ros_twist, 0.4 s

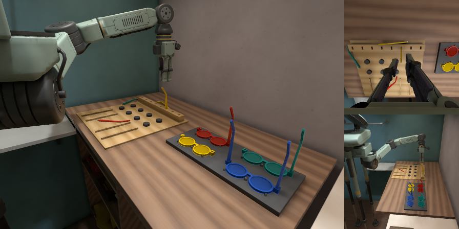R 733 204 990, 5 -1 -100, -7 -100 0, 20. Base. Camera 207 -403 1135, 64 67 -37, 73 -68 3

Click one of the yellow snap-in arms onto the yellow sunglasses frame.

twist: {linear: {x: 0.000, y: 0.002, z: -0.015}, angular: {x: 0.00, y: 0.00, z: 0.00}}
gripper: {position: 0.020}
cmd_vel: {linear: {x: 0.000, y: 0.000}, angular: {z: 0.000}}
